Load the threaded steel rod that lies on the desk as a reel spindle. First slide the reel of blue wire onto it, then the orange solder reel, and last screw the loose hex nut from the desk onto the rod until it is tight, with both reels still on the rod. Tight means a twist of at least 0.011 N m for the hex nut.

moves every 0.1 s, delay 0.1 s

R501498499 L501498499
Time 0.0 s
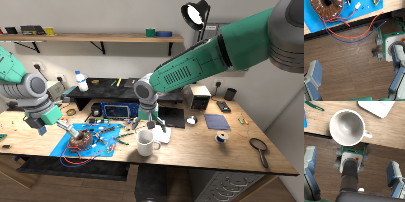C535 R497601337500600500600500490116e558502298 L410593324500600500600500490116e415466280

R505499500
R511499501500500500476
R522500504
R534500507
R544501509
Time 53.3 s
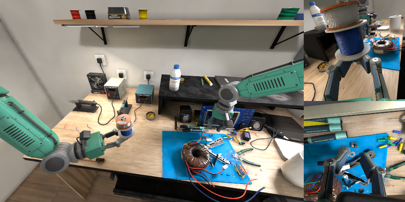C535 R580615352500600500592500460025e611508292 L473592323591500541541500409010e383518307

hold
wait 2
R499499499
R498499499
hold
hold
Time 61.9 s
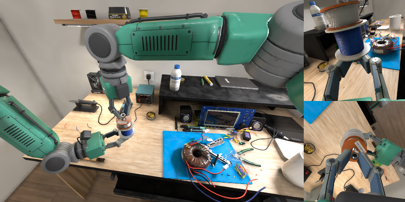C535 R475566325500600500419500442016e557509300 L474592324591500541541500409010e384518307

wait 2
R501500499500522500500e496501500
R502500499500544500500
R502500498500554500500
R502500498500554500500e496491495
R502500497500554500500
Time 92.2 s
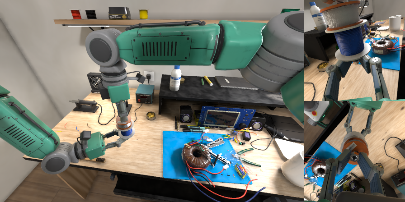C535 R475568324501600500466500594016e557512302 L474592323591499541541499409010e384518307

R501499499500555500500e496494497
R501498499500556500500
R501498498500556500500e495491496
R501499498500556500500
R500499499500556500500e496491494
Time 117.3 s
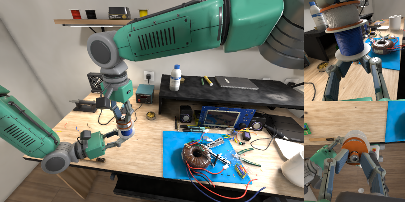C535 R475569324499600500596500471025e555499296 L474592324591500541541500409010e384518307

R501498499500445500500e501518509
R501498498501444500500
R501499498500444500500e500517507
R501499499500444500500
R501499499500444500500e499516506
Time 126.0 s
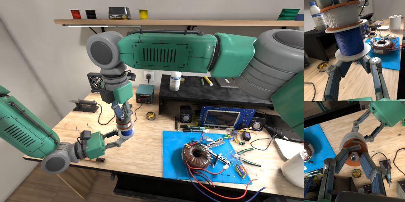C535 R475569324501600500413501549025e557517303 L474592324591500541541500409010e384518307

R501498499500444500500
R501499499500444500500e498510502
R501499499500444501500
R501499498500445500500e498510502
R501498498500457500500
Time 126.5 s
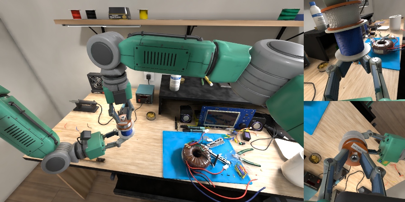C535 R475569324500600500412500452025e558521304 L474592324591500541541500409010e384518307

R501499498500477500500
hold
hold
R501498499500501500475
hold
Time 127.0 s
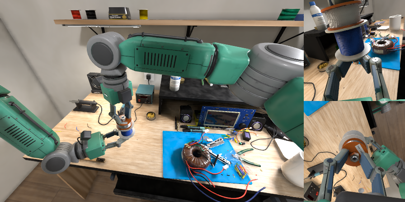C535 R475570324500600500430500428025e558523305 L474593324591500541541500409010e384518307

hold
hold
hold
hold
hold
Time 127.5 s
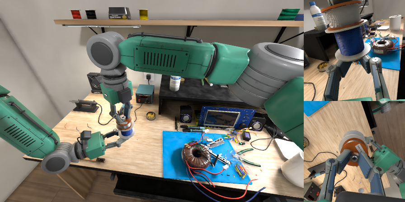C535 R475569324500600500430501429016e558522305 L474592324591500541541500409010e384518307

hold
R501499498500512500500
R501499498500534500500e498498499
R501498498500551500500e497498499
R501498499500557500500
R501499499500558500500e497494498
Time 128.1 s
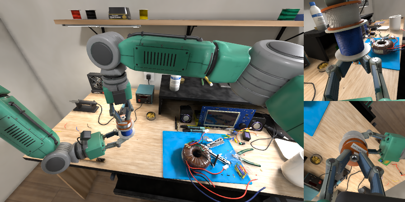C535 R475569324501600500404501473016e558521305 L474592323591500541541500409010e384518307

R501498498500558500500
R501499498500558500500e497495498
R501498498500558500500
R501498498500558500500e497495498
R501498498500557500500
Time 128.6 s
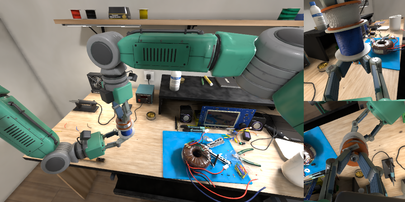C535 R475569324501600500429501570016e557517303 L474592323591500541541499409010e384518307

R501499498500557500500e496494498
R501499499500558500500
R501499499500558500500e496493497
R501498499500558500500
R501498498500551500500e496494497
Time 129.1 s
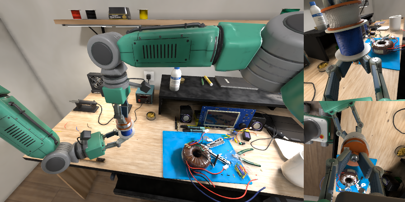C535 R475570324500600499525501597016e557512302 L474592324591500541541499409010e384518307

R501498498500538500500
R500499499500529500500
R501499499500526500500e496498499
R501498499500522500500
R501498499500516500500
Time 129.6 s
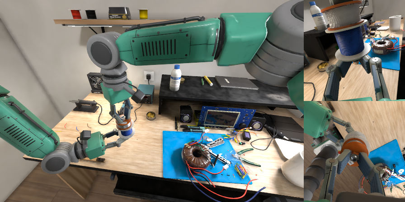C535 R475570324500600499577500564016e557508300 L474592324591500541541499409010e384518307

R501499499500513500500
R501499499500512500500
R501499499500508500500
R501498499501504500500
hold
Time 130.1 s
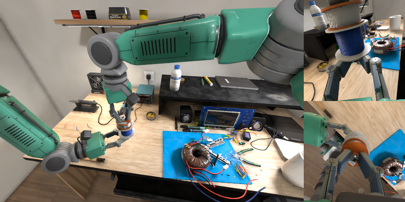C535 R475570324500600499588500547016e556506299 L474593324591500541541499409010e385518307

hold
hold
R501499499500500500524
hold
hold
hold
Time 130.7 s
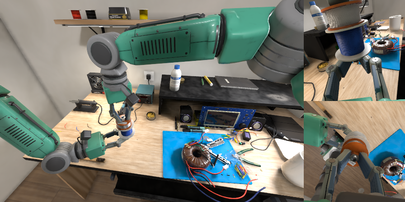C535 R475570324500600499588500547023e556506299 L474593324591500541541499409010e385518307

hold
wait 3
R501493498
R502485498e500499499
R506476498e504495498
R512472498e509491497
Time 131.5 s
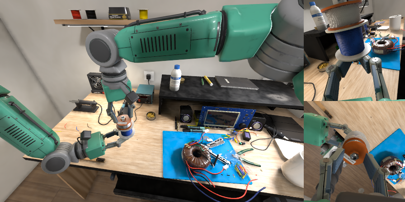C535 R475567324500600499588500547040e556505299 L474592324591500541541500409010e385518307

R524475496e520489498
R532482495 Le495503498
R524490496 Le482511492
R510495497 Le471519486
Le464524481
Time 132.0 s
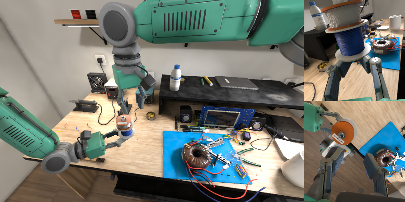C535 R485557323500600500588500547040e567500298 L474592324591500541541500409010e381520306

R499499499500500500500 Le466525480
R500499499 Le469527479
Le472527479
Le476526480
Le479524481
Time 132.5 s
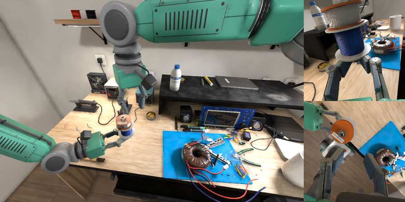C535 R485557323500600500588500547040e567500298 L474592324591500541541500409010e365533296

Le482525482
Re498503501 Le484525482
Le487523483
Le489521484
Le492522485
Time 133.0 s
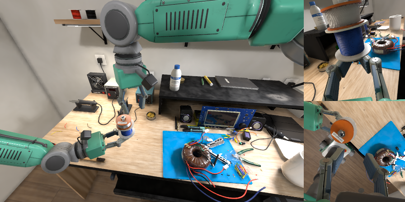C535 R486557323500600500588500547040e567500298 L474592324591500541541500409010e356545287

Le492520485
Le492519485
Le494519486
Le495516488
Le497516489
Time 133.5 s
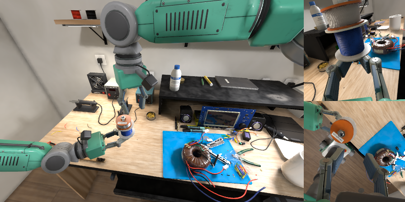C535 R486557323500600500588500547040e567500298 L474593324591500541541500409010e352556279

R517498497
R538499494 L502498499500499501500
R553498493e548497496 L507498501501499503500
R556498492e549499494 L513499503502498507500
R553499492e546502493 L517500505503497510500
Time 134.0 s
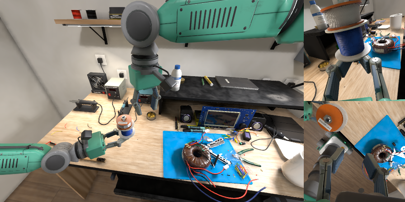C535 R498557321500600500588500547040e581498297 L475593324591501541541501409010e352560276

R548499493e541502491 L520500506503497512500
R547499493e540503489 L521501507503497515500
R550499493e542504486 L523502509503497517500
R553498492e544506483 L525503509504497519500
R554498492e544507480 L525504510504496519500e546452546
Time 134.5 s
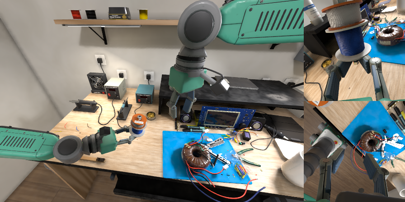C535 R524557318499600500588501547040e605499290 L484594328586520546544515411010e360551291

R554498492e543508478 L525504510504496519500e552452542
R554499492e541510476 L525503510504495519500e557454535
R554499492e540512473 L525503510504495519500e560457530
R554499492e538513472 L524503510503496519500e563458522
R553498492e536514470 L525502510503496519500e565460516
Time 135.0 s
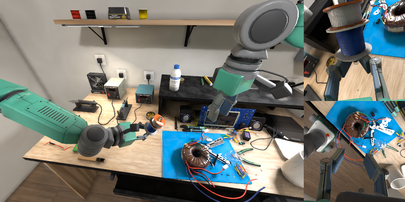C535 R551557315499600500588501547040e628503277 L496597334571544554541536416010e387527312

R553498492e534515468 L525502509504496518500e568463510
R553499492e531516467 L525502509504496518500e569467504
R553498492e529518467 L524502510504496518500
R551499492 L524502510504496518500
R546498493 L523502509504496517500
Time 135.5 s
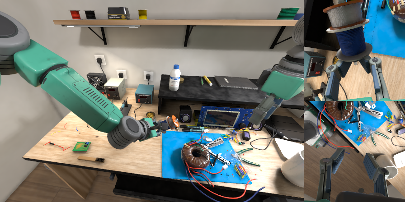C535 R579557311499600500588501547040e646512259 L509600340549561562531555422010e422508316

R538498494 L523502509503496517500
R526498495 L522502510503496518500
R515498497 L522502510504496518500e559496480
L522501510504496517500e548509487
L522502509504496516500e536521495
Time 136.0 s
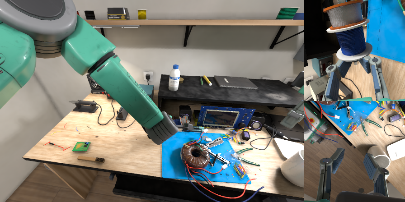C535 R597557309499600500588501547040e653518247 L521603346521569569515567428010e455499307

L519504509504497515500e527528501
R498498499 L515508506503498512500e521531504
L510511503502498507500e512531507
L505515501501499503500e504532510
L501519500501500501500e498533512
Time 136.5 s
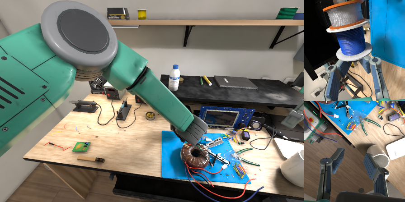C535 R597557309500600500588501547040e652517247 L530607351500568573502573432010e468512307

L499520500e497532511
L499520498e496532510
L499517499e494529509
L498515499e495526507
L499511499e498520504
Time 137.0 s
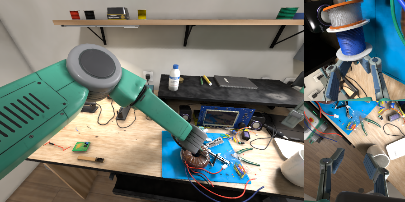C535 R597557309500600500588501547040e652517247 L531618351499568574501574432010e465527312

L499507498
L499503499
L499502498
L499501499
hold
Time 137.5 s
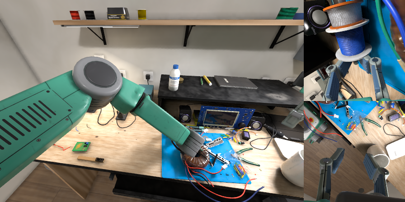C535 R597557309500600500588501547040e653517247 L531622351499568574501574432010e465532313

hold
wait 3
R497498499 L498498499
R496498499 L497498499
hold
hold
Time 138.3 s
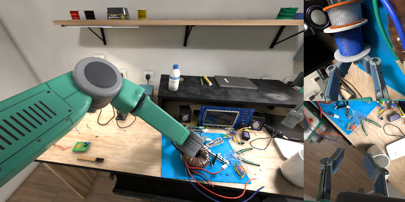C535 R597557309500600500588501547040e652517248 L531623351499568574501574432010e465533314

R499498499
hold
L499497499499500499500
L499497499497500499500
L499497499494500499500
L499498499490500500500
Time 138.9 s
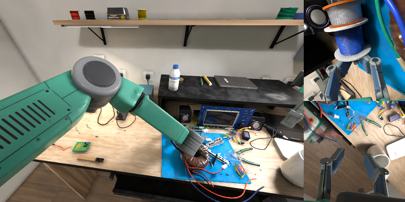C535 R596557309500600500588501547040e652517248 L531623351499569572501572431010e464532314

L499498500487500500500
L499497500486500499500
L499497500486500499500
L499497499486500499500
L499498499486500499500
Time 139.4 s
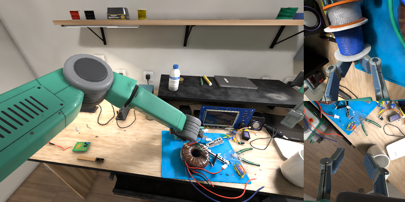C535 R596557309500600500588501547040e652517248 L531622351499583555501555417010e459532316

L499498500487500499500
L499498498489500499500e501500500
L499498496492500499500e515482493
L498497498e520476490
Le512488494
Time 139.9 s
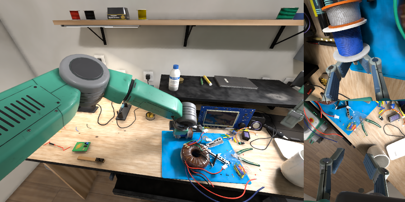C535 R597557309500600499588501547040e653517247 L531623350500593536501536407010e458530316

L498497500500499499500
hold
hold
hold
L499499499500500500510
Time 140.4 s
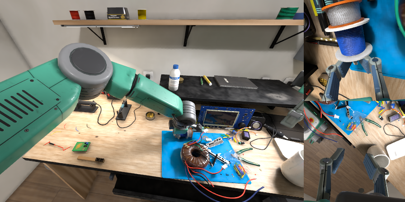C535 R597557309500600499588501547040e652517248 L530622351500594535502535407010e460526314

hold
hold
hold
L498498499
hold
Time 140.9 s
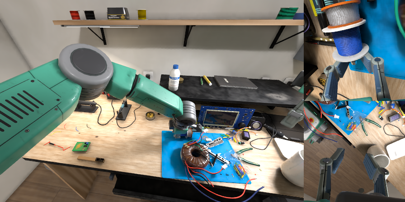C535 R596557309500600500588501547040e652517248 L530623351500594535502535406020e460526314

hold
hold
hold
hold
hold
L498497498501500500530
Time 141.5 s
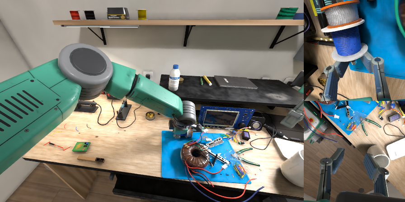C535 R596557309500600500588501547040e652517248 L530623351500594535502535406020e460526315

L498494498502500500500
L498490497504500500500
L497487495506500500500
L497481493508500500500
L497475490509500500500
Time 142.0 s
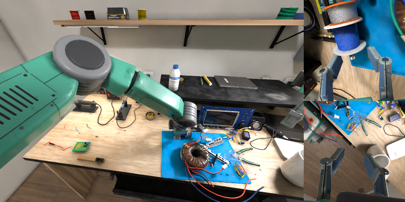C535 R596557309500600499588501547040e652517248 L530619350500591541502541409050e460522314

L498468487510500500500
L498464483511500501500
L500460480510500501500
L501459477508500500500
L501462479506500500500
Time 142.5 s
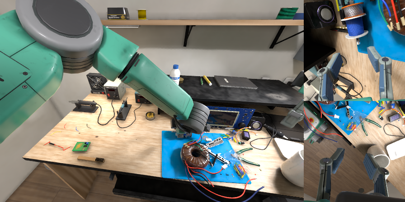C535 R597557309500600499588501547040e652517248 L529601342500582557501557418050e462506307

L501467481505500500500
L501476486
L500484491502499501500
L499492495
hold
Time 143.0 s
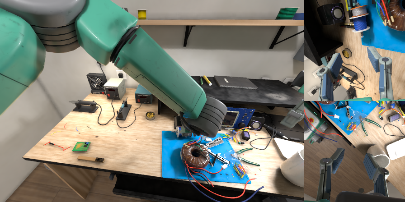C535 R597557309500600500588501547040e652517248 L530589335499578563501563422050e462495301

hold
hold
hold
hold
hold
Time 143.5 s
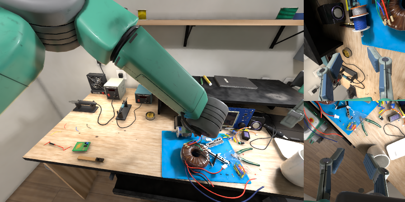C535 R597557309500600500588501547040e652517248 L530589334499578563501563422050e463494301

hold
hold
hold
hold
hold
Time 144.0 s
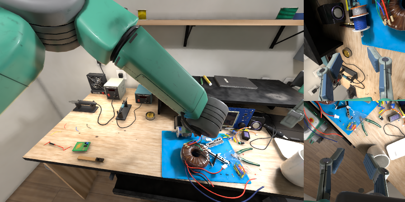C535 R597557309500600500588501547040e652517248 L530589334499578563501563422050e463494301

done
